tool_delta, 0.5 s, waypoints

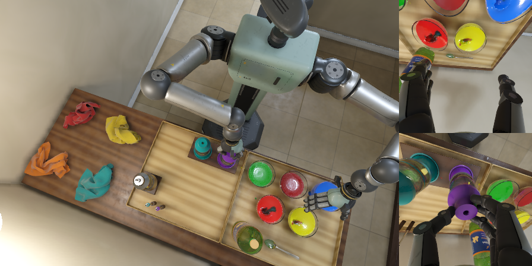R 138 1005 179, 9 98 -19, 100 -9 -1, 37, tips 0 -27 144, 23 18 144, 0 28 146, -23 15 146. L 508 949 -72, -16 87 -48, 95 0 -33, 126, tips 0 75 145, 23 -74 147, 0 -74 146, -23 -74 147. Base. Camera 1232, -1 96 27, 100 1 0

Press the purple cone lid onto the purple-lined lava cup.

R504497518500500500485t500537482i500487496m500478493r500480492 L500500500500500500499t500499500i500500500m500500500r500501500 B500500500
